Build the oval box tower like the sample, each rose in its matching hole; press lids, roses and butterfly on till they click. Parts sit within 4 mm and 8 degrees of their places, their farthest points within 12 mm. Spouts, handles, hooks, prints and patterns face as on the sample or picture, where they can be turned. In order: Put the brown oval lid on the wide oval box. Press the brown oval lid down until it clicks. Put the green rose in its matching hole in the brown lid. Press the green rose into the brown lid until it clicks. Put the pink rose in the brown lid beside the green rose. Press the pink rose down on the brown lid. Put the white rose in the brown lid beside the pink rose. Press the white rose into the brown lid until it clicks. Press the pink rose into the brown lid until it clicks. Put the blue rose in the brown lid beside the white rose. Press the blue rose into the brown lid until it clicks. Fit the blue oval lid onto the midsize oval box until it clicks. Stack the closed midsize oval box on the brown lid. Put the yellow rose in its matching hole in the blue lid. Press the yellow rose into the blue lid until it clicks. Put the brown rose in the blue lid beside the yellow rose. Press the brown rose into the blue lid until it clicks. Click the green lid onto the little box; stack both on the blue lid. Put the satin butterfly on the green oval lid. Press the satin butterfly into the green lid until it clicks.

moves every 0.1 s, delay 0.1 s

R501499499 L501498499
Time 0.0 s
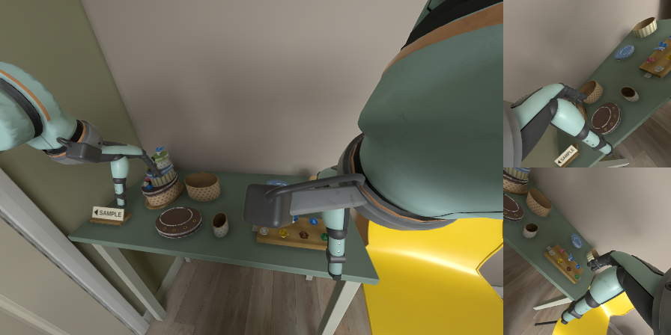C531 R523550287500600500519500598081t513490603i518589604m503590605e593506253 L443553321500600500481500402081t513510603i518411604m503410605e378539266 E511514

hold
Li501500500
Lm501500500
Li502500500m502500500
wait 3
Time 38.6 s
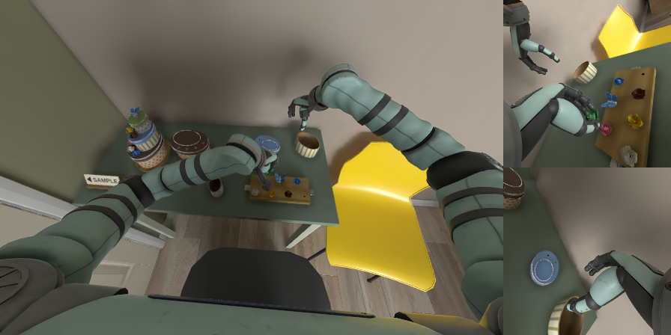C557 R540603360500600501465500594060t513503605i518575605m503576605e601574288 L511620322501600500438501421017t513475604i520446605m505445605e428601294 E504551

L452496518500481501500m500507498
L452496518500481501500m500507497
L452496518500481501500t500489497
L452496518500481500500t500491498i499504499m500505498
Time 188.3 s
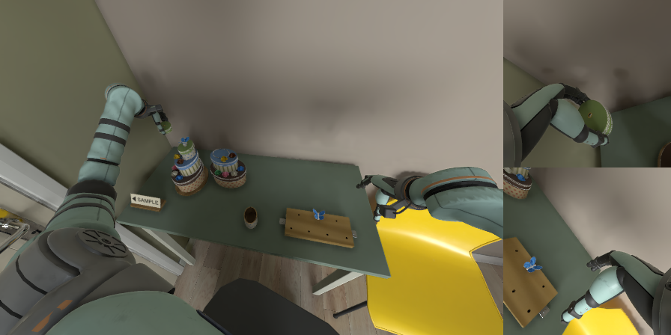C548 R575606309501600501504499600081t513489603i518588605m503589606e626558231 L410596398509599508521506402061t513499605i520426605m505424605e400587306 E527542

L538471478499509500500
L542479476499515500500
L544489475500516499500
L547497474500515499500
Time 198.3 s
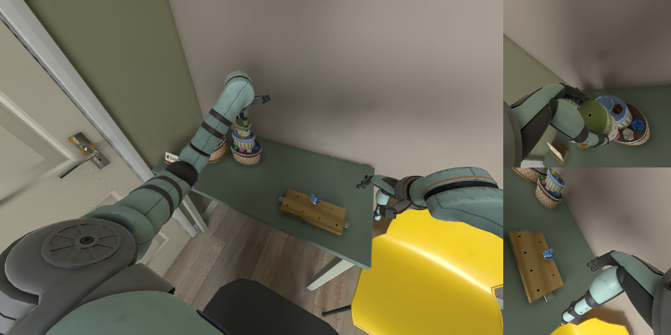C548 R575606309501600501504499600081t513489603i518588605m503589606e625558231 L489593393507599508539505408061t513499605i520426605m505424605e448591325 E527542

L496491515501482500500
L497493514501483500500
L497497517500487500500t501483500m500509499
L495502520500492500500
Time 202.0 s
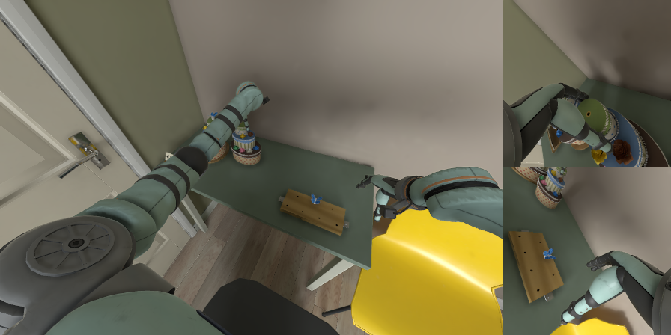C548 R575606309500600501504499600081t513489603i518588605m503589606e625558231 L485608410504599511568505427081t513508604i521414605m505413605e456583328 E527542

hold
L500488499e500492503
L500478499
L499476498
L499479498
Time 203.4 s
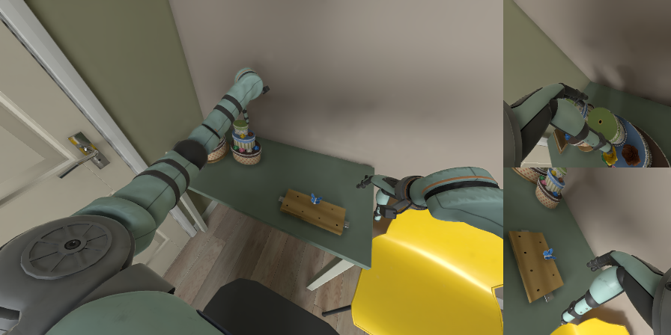C548 R575606309500600501504499600081t513489603i518588605m503589606e625558231 L485599410504599511568505427074t513508604i518414605m505429603e457579330 E527542

Li496497499m499525466
Lm500509478
Lt500501500
Lm501500496
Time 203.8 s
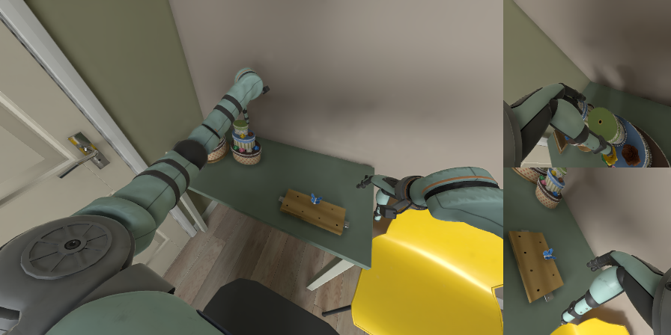C548 R575606309500600501504499600081t513489603i518588605m503589606e625558231 L485599410504599511568505427060t512510603i513411604m505463565e457579330 E527542

hold
hold
L502490495t500489502i500510502
L507483490t500484502i500516502
L515486481t500485501i500515501
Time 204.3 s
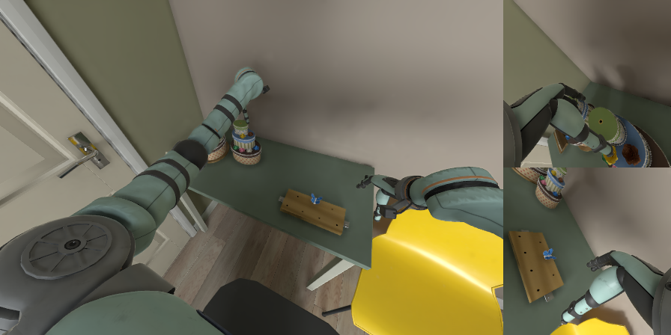C548 R575606309500600501504499600081t513489603i518588605m503589606e625558231 L486597410504599511568505427059t513509604i513413604m506463563e457579330 E527542

L521494474500501500500t500489500i500511500
L520500475500507501500t500491500i500508500
L517503479500513502500t500495500i500504500
L517507479499516502500t500496500i500504500e492513495
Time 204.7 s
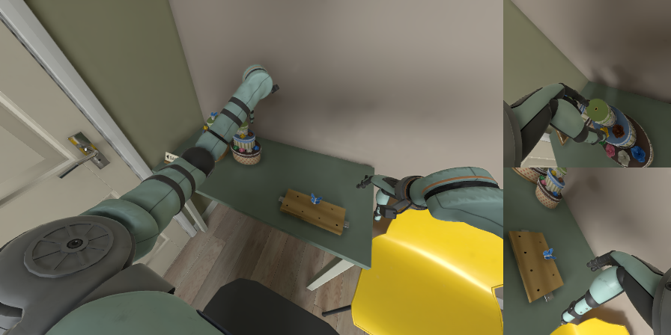C548 R575606309500600501504499600081t513489603i518588605m503589606e625558231 L493594401504599511564506423033t513493605i513430606m506463563e461584327 E527542

L519510476499518501500t500502500i499500500e492514494
L524514470499518501500t500497499i500505499m500500499e497519490
L530517465499517501500t500499500i500501500e501520488
L532518463499516501500t500497500i500504500e503519488
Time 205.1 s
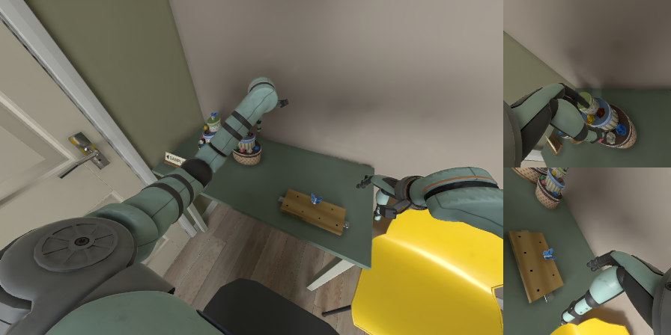C548 R575606309500600501504499600081t513489603i518588605m503589606e625558231 L503600390504599509542507409029t513490605i513433605m506463563e458592324 E527542

L533519462499517501500t500499500i500499500e503517488
L532519462499517501500i500499500e503515489
L532519462499516501500e504513490
L532520462498517501500
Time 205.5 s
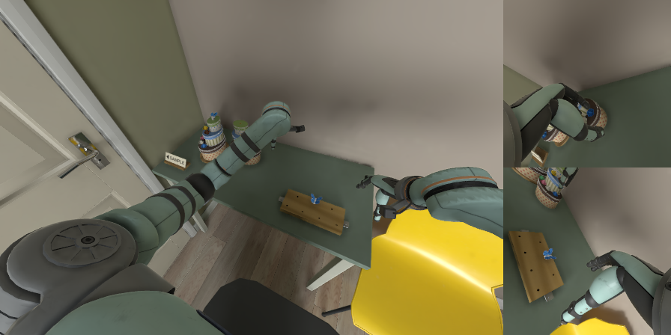C548 R575606309500600501504499600081t513489603i518588605m503589606e625558231 L517609374504600508517507402026t513488605i513435605m506463562e459601318 E527542

L532520462498517501500
L532519462499517501500
L532519462499517501500e506505494
L532519462499517501500e507503496
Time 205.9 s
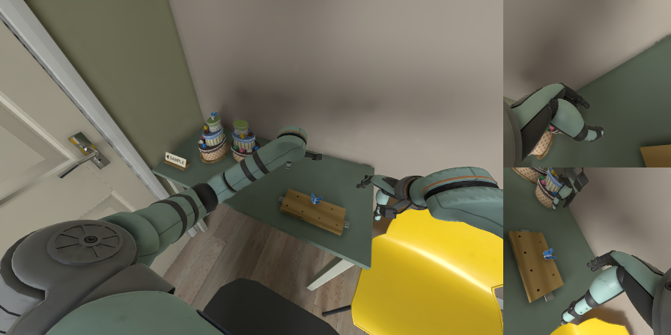C548 R575606309500600501504499600081t513489603i518588605m503589606e625558231 L531618357503600505492506400026t513488605i513434605m506463562e461606313 E527542

L531518464499516501500e509502495
L527516468499516501500e508501497
L523513473499516501500
L519511477499513500500
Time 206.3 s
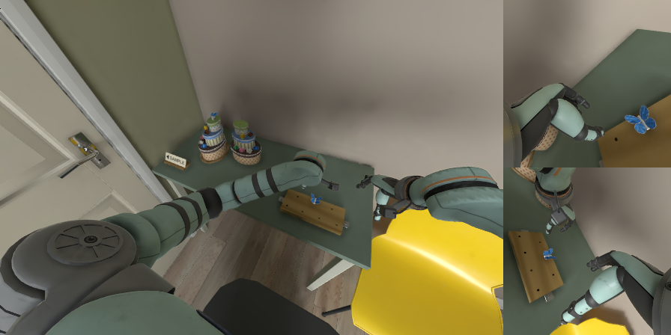C548 R575606309500600501504499600081t513489603i518588605m503589606e625558231 L544627341502600504467504406026t513488605i513434605m506463562e465607311 E527542

L516510481499510500500
L513510484
L510508487
L505505492
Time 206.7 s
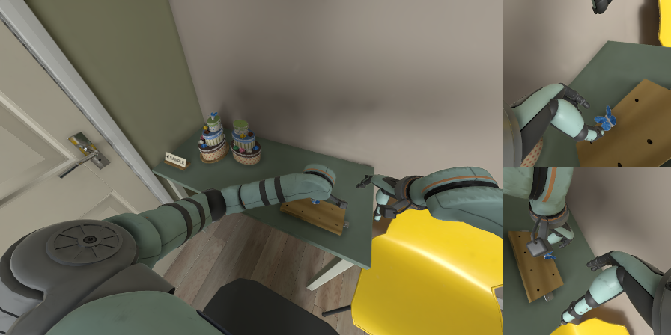C548 R575606309500600501504499600081t513489603i518588605m503589606e625558231 L552632333501600503453503412026t513488605i513434605m506463562e468608310 E527542

hold
hold
hold
hold
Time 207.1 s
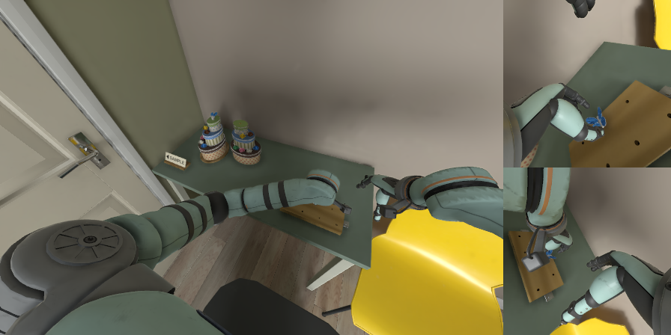C548 R575606309500600501504499600081t513489603i518588605m503589606e625558231 L554634331501600503453503412026t513488605i513434605m506463562e469608309 E527542

L499498499500501500500
hold
hold
hold
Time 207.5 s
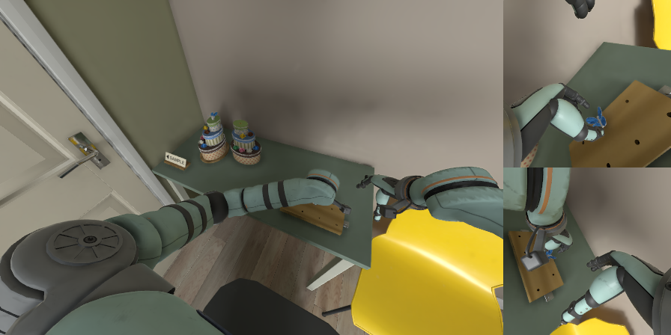C548 R575606309500600501504499600081t513489603i518588605m503589606e625558231 L554634331501600502453503412026t513488605i513434605m506463562e469608309 E527542

hold
L498499500
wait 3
L498506500501499499500
L497514500
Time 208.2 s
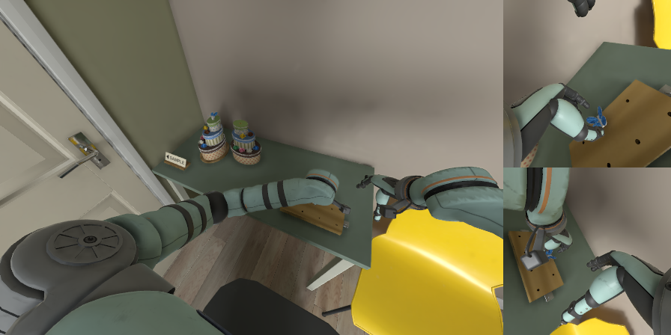C548 R575606309500600501504499600081t513489603i518588605m503589606e625558231 L553634331501600502453503412026t513488605i513434605m506463562e469608309 E527542

L498516499
L499514499
L499508500e499499502
Le499497503
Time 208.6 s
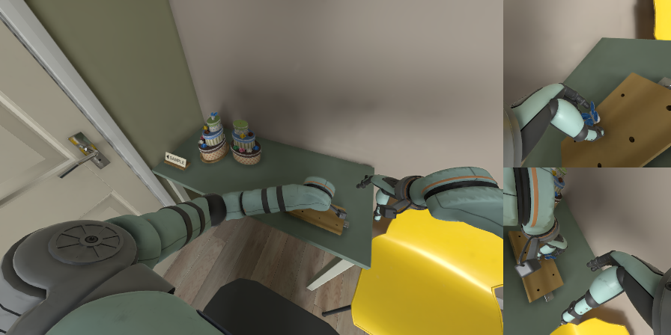C548 R575606309500600501504499600081t513489603i518588605m503589606e625558231 L553641331502600503454504412026t513488605i513434605m506463562e467610308 E527542

hold
Lt500497500i500503500
L499499499t500495500i500505500
Li500505500
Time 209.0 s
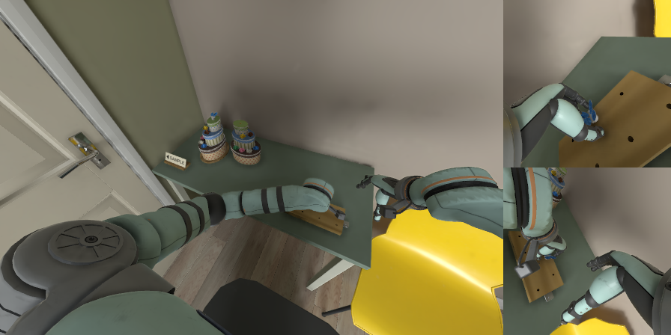C548 R575606309500600501504499600081t513489603i518588605m503589606e625558231 L553641331502600503453504412026t513487605i513434605m506463562e467609308 E527542

Lt500495500i500505500
Lt500496500i500505500
Lt500496500i500505500
Lt500496500i500505500
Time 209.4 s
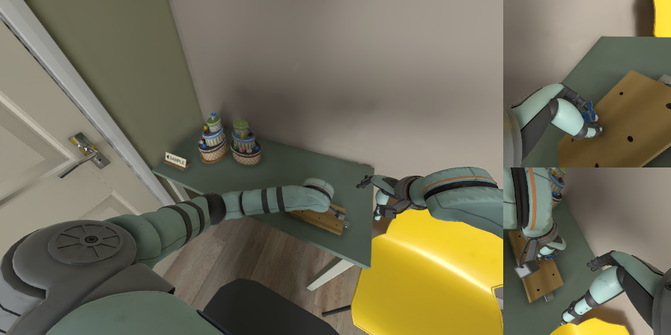C548 R575606309500600501504499600081t513489603i518588605m503589606e625558231 L553642331502600503453504412017t513482605i513440605m506463562e467609308 E527542

Lt500496500i500505500
Lt500495500i500505500
Li500506500
Lt499495500i500506500
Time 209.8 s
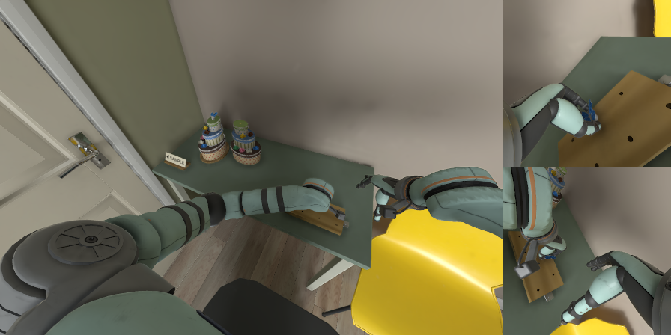C548 R575606309500600501504499600081t513489603i518588605m503589606e625558231 L553642331502600503453504412010t513477605i513446606m506463562e467609308 E527542

Lt500498499i501504499
Lt500493498i501507497m500500498
Lm500500497
Lt501491498i501507498
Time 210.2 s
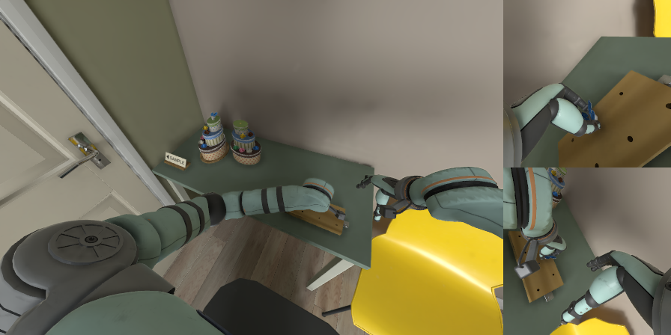C548 R575606309500600501504499600081t513489603i518588605m503589606e625558231 L553641331502600503453504412007t513476605i513449605m506463562e467609308 E527542

Lm500500497
Lt501494499i501505499
Lt500496499i500503499m500500497
hold
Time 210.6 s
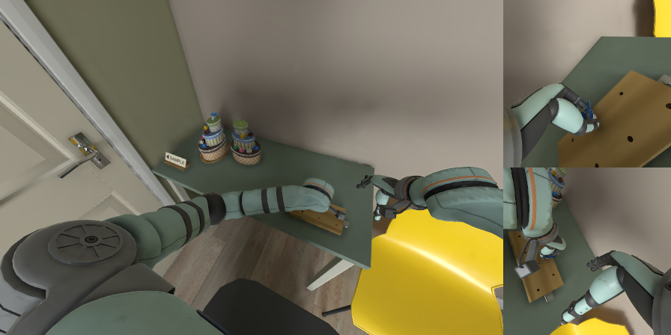C548 R575606309500600501504499600081t513489603i518588605m503589606e625558231 L553642331502600503453504412005t513474604i513450605m506463558e467609308 E527542

L498497499m500500499
L498490499t500496499
L498483500
L496482504
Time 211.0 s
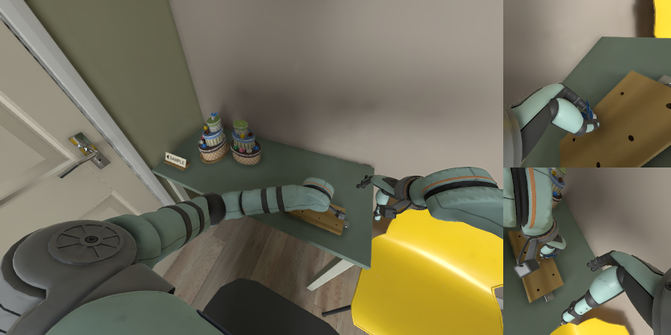C548 R575606309500600501504499600081t513489603i518588605m503589606e625558231 L553640331502600503453504412005t513474604i513449605m506463556e467609308 E527542

L491484509
L482482520
L473479530500501500500e477488517
L468478536500502500500e472484520
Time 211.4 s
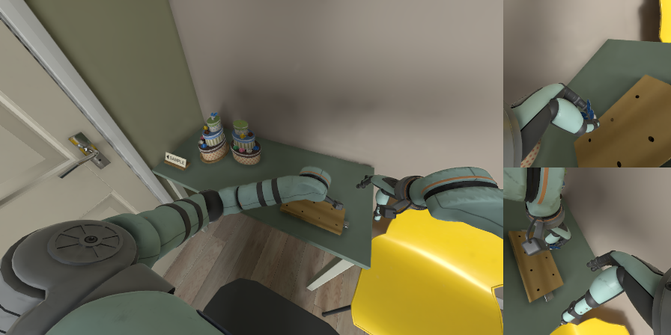C548 R575606309500600501504499600081t513489603i518588605m503589606e625558231 L549633336502600503453504412005t513474604i513449605m506463556e464608311 E527542

L466477538500502500500
L466477538500502500500i501505499
L466477538t501495499i501506499
L466477538500501501500t501494499
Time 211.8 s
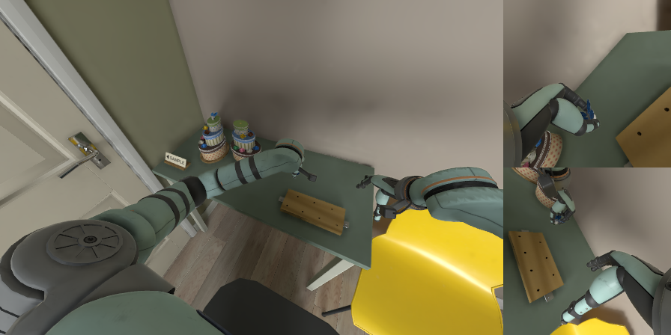C548 R575606309500600501504499600081t513489603i518588605m503589606e625558231 L535623353502600503451504413005t513474604i513450605m506463556e451601319 E527542

L466477537500502500500i501507498m500500499
L466478538501502500500t501493498m500500498
L466478538
L466477538500501500500
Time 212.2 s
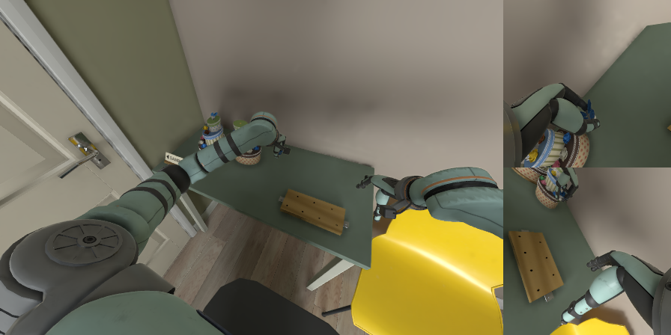C548 R575606309500600501504499600081t513489603i518588605m503589606e625558231 L520614370502600503448504414004t513474604i513450605m506463556e441593323 E527542

L467477538500502500500
L467477537
L466477537500501500500
L466478537500502500500
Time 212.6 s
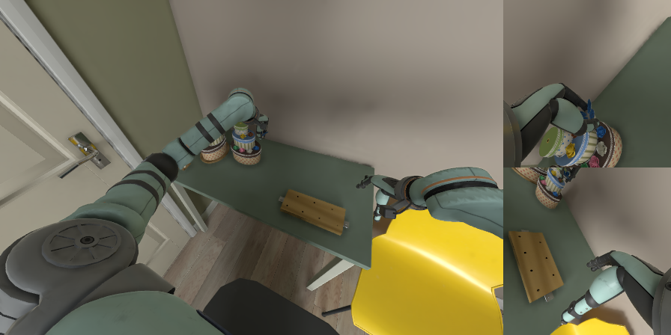C548 R575606309500600501504499600081t513489603i518588605m503589606e625558231 L506605387502600503447503416004t514473604i513451605m506463555e434585327 E527542

L467479537501502501500
L468484536501502501500
L472491532
L481501521
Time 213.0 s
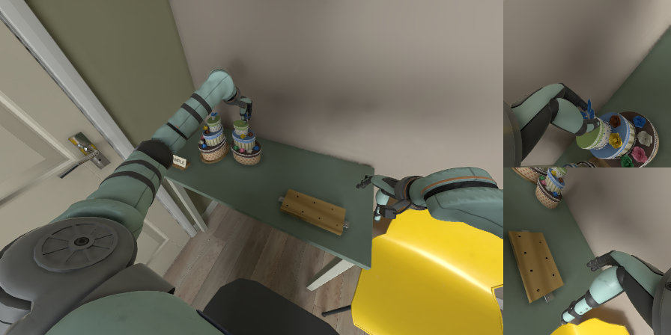C548 R575606309501600501504499600081t513489603i518588605m503589606e625558231 L492596405502600502444503417004t514473604i513451605m506463555e434576330 E527542

L490508511
L496507503
L499501499
hold
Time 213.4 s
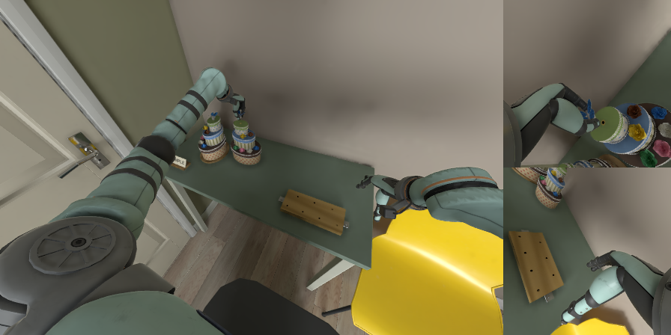C548 R575606309500600501504499600081t513489603i518588605m503589606e625558231 L486599411502600502444503417004t514473604i513451605m506463555e436574330 E527542

hold
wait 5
L501498498
hold
hold
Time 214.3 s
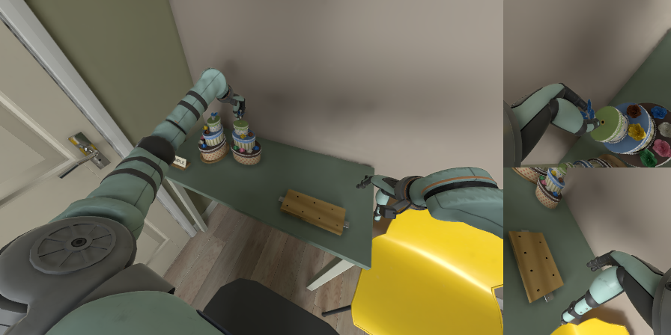C548 R575606309500600501504499600081t513489603i518588605m503589606e625558231 L486599411502600503444503417004t514473604i513451605m506463555e436575330 E527542

L500498498
hold
L500499498500500499500
L500501497500499497500
L500503496500498496500
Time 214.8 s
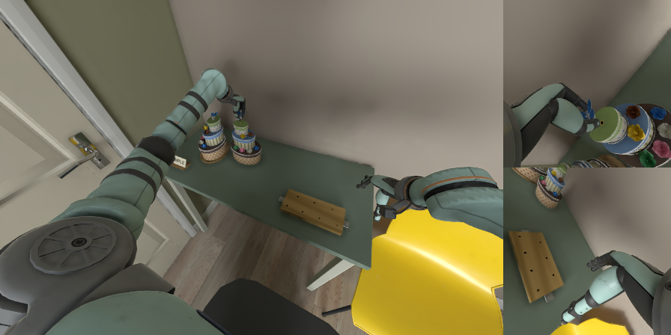C548 R575606309500600501504499600081t513489603i518588605m503589606e625558231 L486599411503600502444504417004t514473604i513451605m506463555e436575330 E527542

L500505497500498497500
L499507498
L500504498
hold
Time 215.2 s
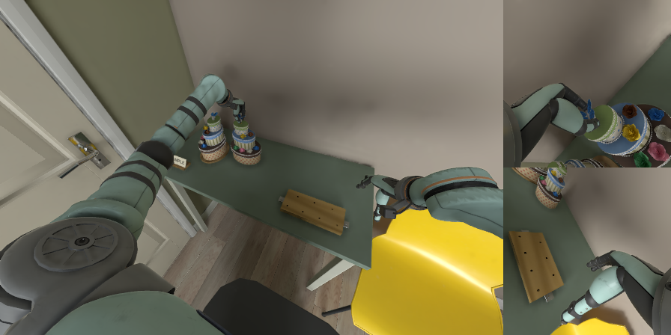C548 R575606309500600501504499600081t513489603i518588605m503589606e625558231 L486602410506600502446505416004t514473604i513451605m506463555e434577329 E527542

hold
hold
L499500498
L499502499t501496499i501505499
L500502499t500499500i500502500
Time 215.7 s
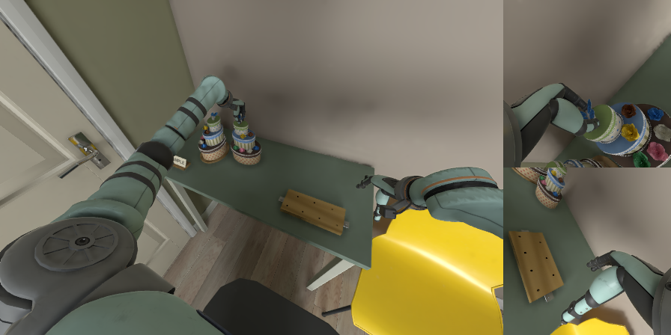C548 R575606309500600501504499600081t513489603i518588605m503589606e625558231 L486603410506600502446505416004t514473604i513451605m506463555e434578329 E527542

Lt500501500i500499500
Lt500501500
Lt500501500i500499500
Lt500502500i500498500
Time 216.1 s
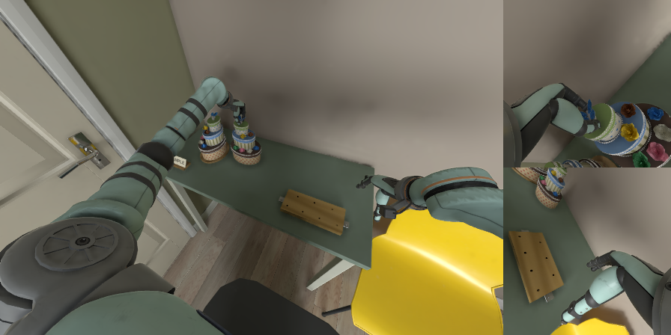C548 R575606309500600501504499600081t513489603i518588605m503589606e625558231 L486603410506600502446505416007t513476604i513449606m506463555e434578329 E527542

Lt500506500i500492500m500500501
Lt500512500i500486499m500499503
Lt499512500i499486500m500500504
Lt499508500m500500505
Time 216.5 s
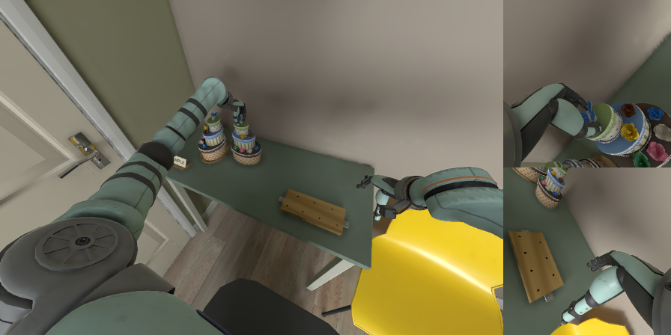C548 R575606309500600501504499600081t513489603i518588605m503589606e625558231 L486603410506600502446505416020t513483604i513439605m506463556e434578329 E527542

Lm500501504
Lt500501500m499501504
hold
hold
L500496498
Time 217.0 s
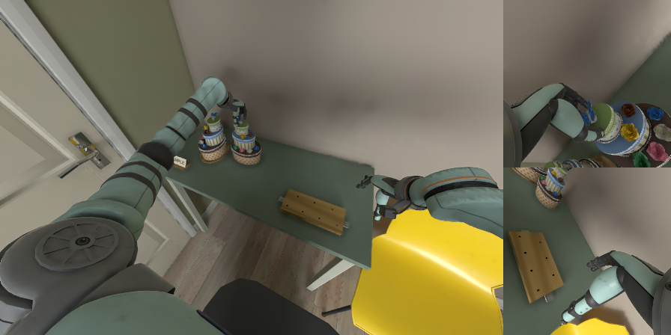C548 R575606309500600501504499600081t513489603i518588605m503589606e625558231 L486603410506600502446505416028t513489604i512433606m505464562e434578329 E527542

L500490498
L500483499
L500481499
L500483498
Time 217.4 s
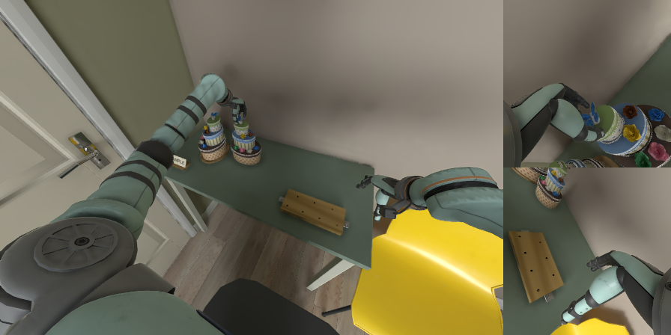C548 R575606309500600501504499600081t513489603i518588605m503589606e625558231 L486600410506600502446505416028t513489604i512433606m505464562e434577329 E527542

L500489498
hold
hold
hold
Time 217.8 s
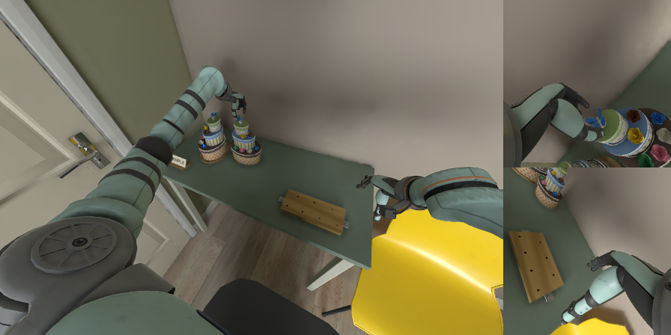C548 R575606309500600501504499600081t513489603i518588605m503589606e625558231 L486596410506600502446505416028t513489604i512433606m505464562e434575330 E527542

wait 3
L505497507
L509497514
L509500512
L506503508
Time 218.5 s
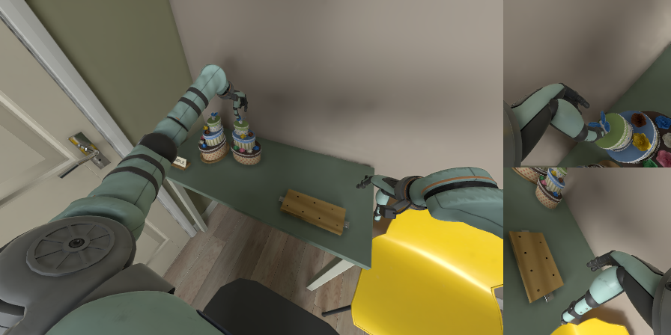C548 R575606309501600501504499600081t513489603i518588605m503589606e626558231 L488596414506600502446505416028t513489604i512433606m505464562e439572331 E527542

L502505503
L500506499
L499506498
L500507498
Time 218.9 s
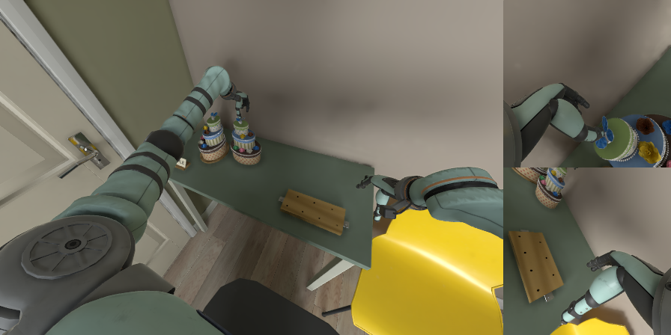C548 R575606309500600501504499600081t513489603i518588605m503589606e625558231 L490598416506600502446505416028t513489604i512433606m505464562e442572332 E527542

L500508498
L500510499
L500510500
Lt502502501
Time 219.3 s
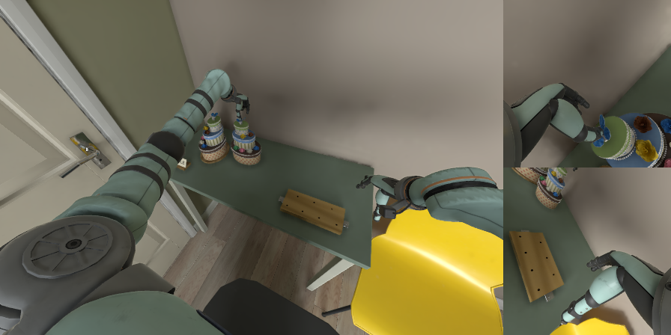C547 R575606309500600501504499600081t513489603i518588605m503589606e625559232 L490600417506600502446505416027t511487604i512433606m505464562e443573333 E527542

hold
Lt503502501
hold
L499510501t504502501
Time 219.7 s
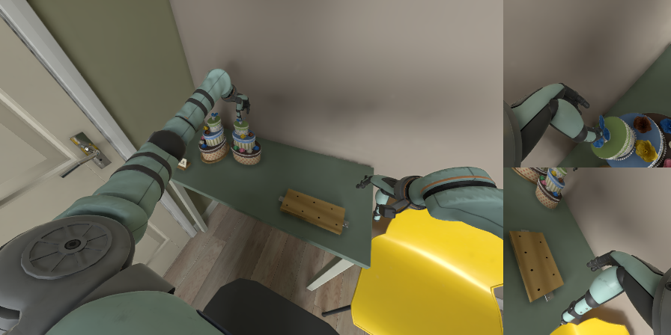C547 R575606309500600501504499600081t513489603i518588605m503589606e625559232 L490600417506600502446504416027t511488604i512433606m505464562e443572333 E527542

L499509502t504503501
L499502501t504503501
L499497500t504502501
L499497500t504502501
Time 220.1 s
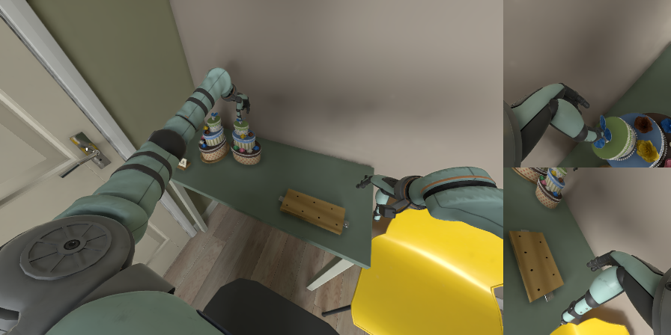C547 R575606309500600501504499600081t513489603i518588605m503589606e625559231 L490599417505600501446504416029t512489605i512433606m505464562e444572333 E527542

L499498498
L499501497
L500504498t501499500
L500506499
